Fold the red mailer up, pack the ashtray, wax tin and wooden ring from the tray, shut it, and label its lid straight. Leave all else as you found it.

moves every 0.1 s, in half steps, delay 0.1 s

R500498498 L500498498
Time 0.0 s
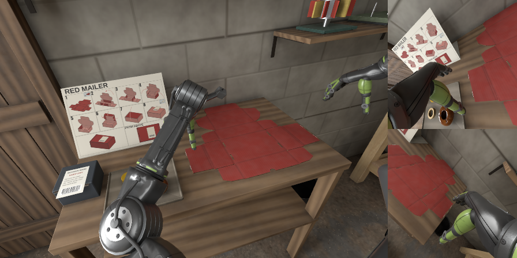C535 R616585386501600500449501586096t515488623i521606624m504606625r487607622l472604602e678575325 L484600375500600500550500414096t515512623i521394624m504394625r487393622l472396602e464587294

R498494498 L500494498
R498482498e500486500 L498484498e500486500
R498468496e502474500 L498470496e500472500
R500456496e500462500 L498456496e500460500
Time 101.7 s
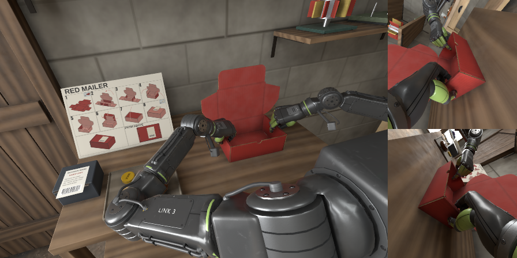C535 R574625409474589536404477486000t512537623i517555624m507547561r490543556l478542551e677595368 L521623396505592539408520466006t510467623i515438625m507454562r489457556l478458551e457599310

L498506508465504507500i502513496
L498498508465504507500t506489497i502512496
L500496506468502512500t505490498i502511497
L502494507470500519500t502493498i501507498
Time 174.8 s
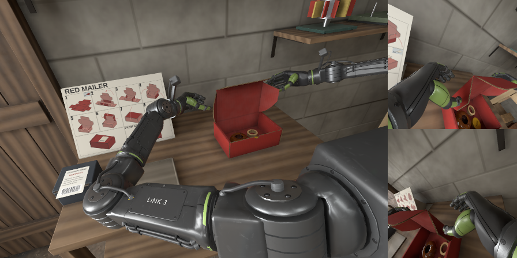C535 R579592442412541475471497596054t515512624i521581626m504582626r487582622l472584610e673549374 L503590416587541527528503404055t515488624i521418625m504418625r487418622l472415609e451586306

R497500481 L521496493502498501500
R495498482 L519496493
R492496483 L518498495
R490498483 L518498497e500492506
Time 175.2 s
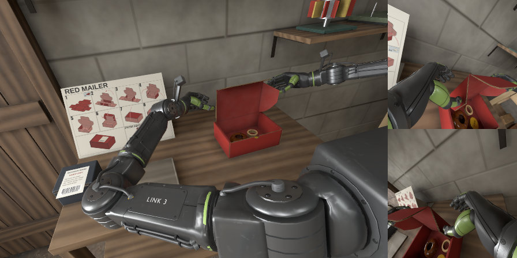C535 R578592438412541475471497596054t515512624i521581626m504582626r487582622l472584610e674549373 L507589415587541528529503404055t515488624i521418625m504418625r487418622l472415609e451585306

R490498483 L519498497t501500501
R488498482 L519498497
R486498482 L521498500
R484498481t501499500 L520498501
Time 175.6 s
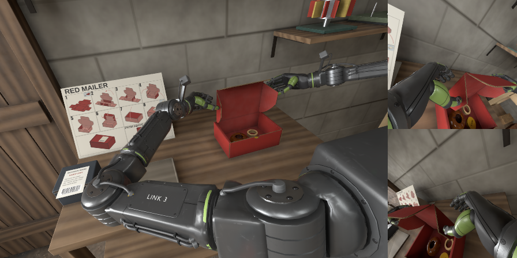C535 R575592435412541475471497596054t514512624i521581626m504582626r487582622l472584610e675549373 L511589415587541528529503404055t515488625i521418625m504418625r487418622l472415609e451584307

R483498485 L518498501
R483498487 L516498502
L512498501
Rt502500501 Lt501500499
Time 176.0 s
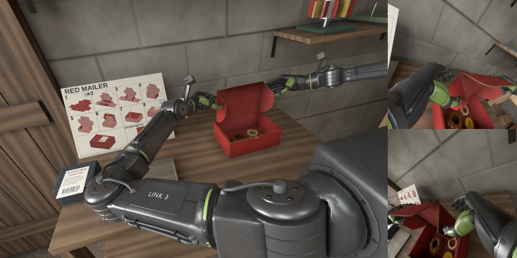C535 R572592433412541475471497596055t514511624i521581626m504582626r487582622l472584610e674550373 L514589416587541528529503404055t515488625i521418625m504418625r487418622l472415609e452584309

R499498498
hold
Rt502500500
hold
R499498496
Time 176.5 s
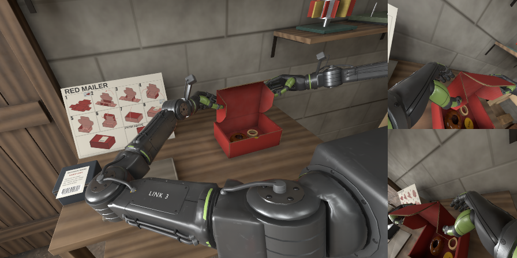C535 R572592433412541475471497596055t515512625i521581626m504582626r487582622l472584610e674550373 L514589416587541528529503404055t515488624i521418625m504418625r487418622l472415609e452584309

R492498490502500501500 L503498497
R488498484504502501500 L505498495502502501500
R483498485t501500500 L507498496t500501501
R482498491i500499500m500499500r500499500l500499500 L508496500502500501500t500498501i500501500m500501500r500502500l501502500
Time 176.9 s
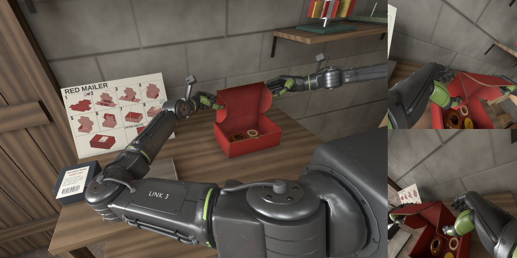C535 R570592431412541476472496596055t516512625i521581626m504582626r487582622l472584610e675551373 L515589416587541527528504404055t515488624i521418625m504418625r487418622l472415609e452584309

R481498493t500506499i500497499m500498499 L510496503t500493500i500503500m501502500
R483498493t500511499i500494499m500496499r500496500l500496500 L510498503t501487499i500506500m501503500r500504500l500504500
R484498498t500517498i500491499m500495499 L511498505t501483497i500508499m500504499l500503500
R485498500t500511499m500495500r500494500l500494500 L511498507t501488498m500505499r500505500l500506500
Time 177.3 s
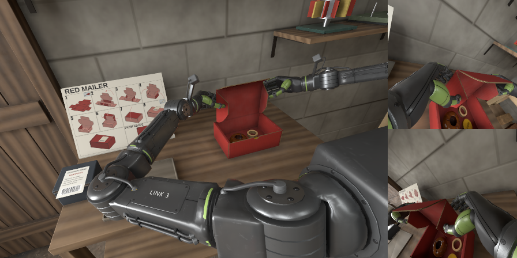C535 R566592430412541476472496596042t515520624i521577625m504578625r487579622l472581610e673552375 L517589417587541528528504404042t515479624i521423625m504421625r487421622l472419609e452584311

R485496500t501513498i500492500m500495500r500494500l500494500 L511498507t501488498i500508499m500505499r500505500l500505500
R487496501t501508498i500495499 L509498507
R489496501t502512497i500491498m500494499r500493500l500493500 L507496506t501490498i500508499m500505499r500506500l500505500
R490498499i500491499m500494500r500493500l500494500 L507496504i500508499m500505500r500506500l500505500
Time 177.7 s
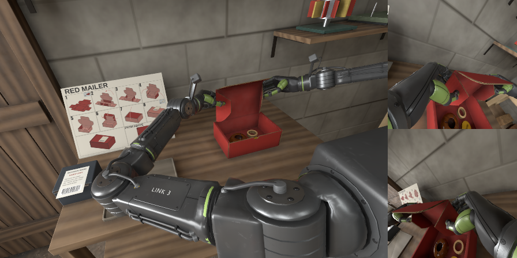C535 R564592431412541476472496596027t515529622i521571624m504572624r487572622l472574610e671552376 L519589419587541528528504404028t515470622i521428624m504426624r487427622l472425609e453585313

R490498499t501507499l501495500 L507498504t501492498i500508499m500505500l500505500
R492496498t501506499i499493499m500496500r500496500l501496500 L507498504t501492498i500507499m500504500r500504500l500504500
R492496498t501507499i499493499m500496500r500496500l500496500 L510496503t501492499m500503500r500503500l500503500
R491498495t501509498i500493499m500496499r500496500l500496500 L510496503i500506500m500503500r500503500l500503500
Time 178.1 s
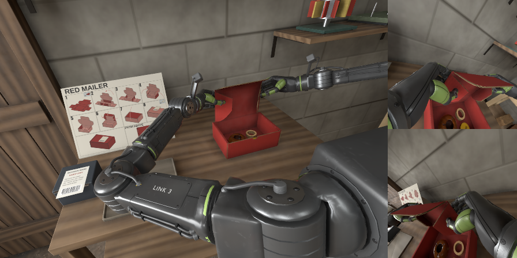C535 R562592431412541476472496596018t515533622i520566624m504567624r487566622l473568610e670552377 L520589420587541528528504404017t515464621i521434624m504432624r487433622l472431609e454585314

R491498495t501509498 L510498501t502494499i500506499m500503500r500503500l500503500
R489498495t501509498i500493499m500496500r500496500l500497500 L510498501t502495499i500507499m500504500r500504500l500504500
R489496495t501509498m500496500r501497499l500497500 L510498501t502495499i500506499m500504500r500504500l500504500
R490496497i500493498r501496499 L508498502i500506499
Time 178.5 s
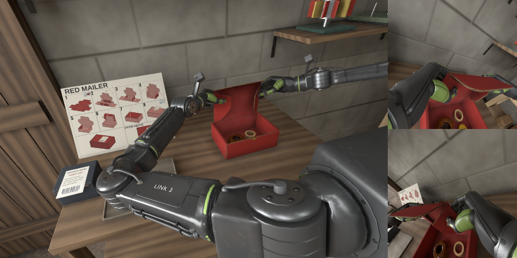C535 R560592431412541476472496596012t515536622i521563625m504563625r487563622l472564610e669552378 L522589420587541528528504404008t516460621i521438624m504436624r487437622l472435609e455585315

R492498498t501510497i500493498m501496499l500497500 L508498502t501498500i500504500m500502500r500503500l500503500
R492498498 L508498502t501496499i500504499m500502500
R492496500l500498500 L507498504t501495499i500504499
R494496500t501509497i500494499l500498500 L505498504t501492498i500506499m500503500r500502500l501502500
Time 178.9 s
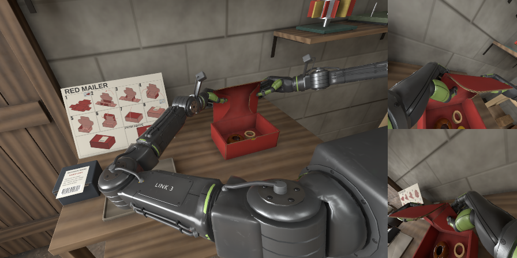C535 R559592431412541476472496596006t515539622i521560624m505561624r488560621l472561610e668553378 L522589421587541528528505404006t516460622i521440624m504439624r487439622l472438609e455585317

Rm500498500r500499500 L504498501
Ri500494499m500497500 Lm500503499r500503499l500502500
Rr500499500l500499500 Lt501491497i499507498m500503499l500502500
Ri499494498m500497499 Ll500502500
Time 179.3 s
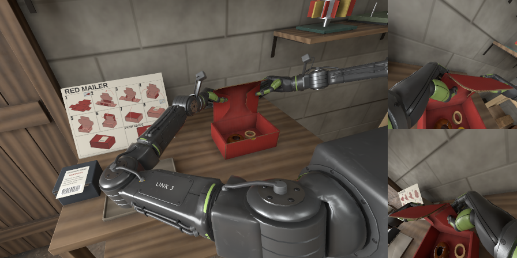C535 R558592431412541476472496596003t515541621i521559624m505559624r488559621l472559610e667552378 L522589422587541528528505404005t516460622i521440625m504440624r487440622l472440609e455585317

Rt502507498r500499500l500498500 Lm500503499
Li500507498
Rr500499500 Ll500502499
Rt502507498i500494499m500498500 Lt501490497
